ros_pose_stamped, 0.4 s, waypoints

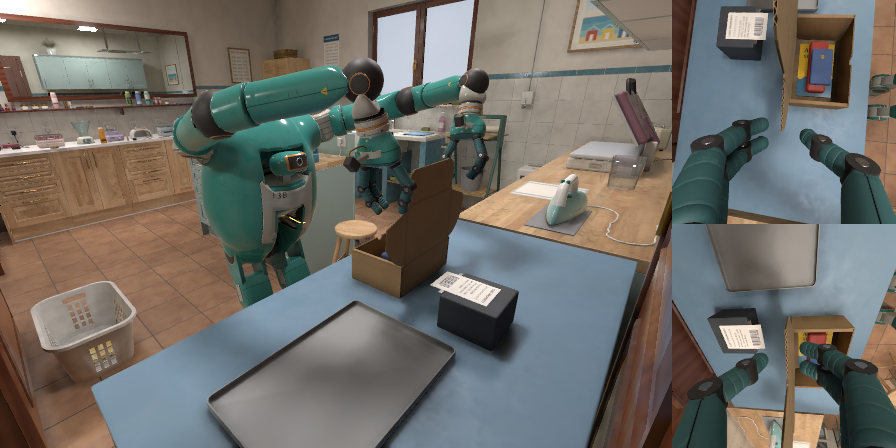R 622 -97 239, 11 25 -96, -99 -3 -12, 34, tips 0 -26 146, 12 25 147, -12 25 147. L 594 236 244, 14 -33 -93, -99 -11 -11, 34, tips 0 26 146, 12 -25 147, -12 -25 147. Base. Camera 1014 -604 447, -69 63 -36, 68 73 -2
right_pose: {position: {x: 0.6221, y: -0.0971, z: 0.2391}, orientation: {x: -0.717, y: 0.684, z: 0.048, w: 0.127}}
right_gripper: {position: 0.0339}
right_thumb: {thumb_x: 0.0000, thumb_y: -0.0261, thumb_z: 0.1457}
right_index: {index_x: 0.0115, index_y: 0.0250, index_z: 0.1468}
right_middle: {middle_x: -0.0115, middle_y: 0.0248, middle_z: 0.1466}
left_pose: {position: {x: 0.5942, y: 0.2357, z: 0.2441}, orientation: {x: 0.725, y: -0.664, z: 0.165, w: 0.076}}
left_gripper: {position: 0.0336}
left_thumb: {thumb_x: 0.0000, thumb_y: 0.0260, thumb_z: 0.1457}
left_index: {index_x: 0.0115, index_y: -0.0247, index_z: 0.1469}
left_middle: {middle_x: -0.0115, middle_y: -0.0247, middle_z: 0.1469}
base: {forward: 0.0000, left: 0.0000, turn_left: 0.000}

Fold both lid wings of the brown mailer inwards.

right_pose: {position: {x: 0.6201, y: -0.0835, z: 0.1916}, orientation: {x: -0.717, y: 0.684, z: 0.048, w: 0.127}}
right_gripper: {position: 0.0345}
right_thumb: {thumb_x: 0.0000, thumb_y: -0.0264, thumb_z: 0.1458}
right_index: {index_x: 0.0115, index_y: 0.0254, index_z: 0.1469}
right_middle: {middle_x: -0.0115, middle_y: 0.0249, middle_z: 0.1465}
left_pose: {position: {x: 0.6045, y: 0.2168, z: 0.1912}, orientation: {x: 0.726, y: -0.663, z: 0.166, w: 0.076}}
left_gripper: {position: 0.0338}
left_thumb: {thumb_x: 0.0000, thumb_y: 0.0267, thumb_z: 0.1451}
left_index: {index_x: 0.0115, index_y: -0.0250, index_z: 0.1470}
left_middle: {middle_x: -0.0115, middle_y: -0.0250, middle_z: 0.1470}
